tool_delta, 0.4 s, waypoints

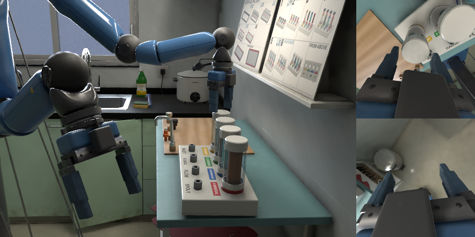R -107 284 481, 36 88 -30, -64 0 -77, 94. L 151 270 1063, 2 100 -1, -70 1 -71, 67. Base. Camera 486, 1 28 96, 100 -2 0

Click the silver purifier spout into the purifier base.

R500500499 L399524494507516451460 B500500500
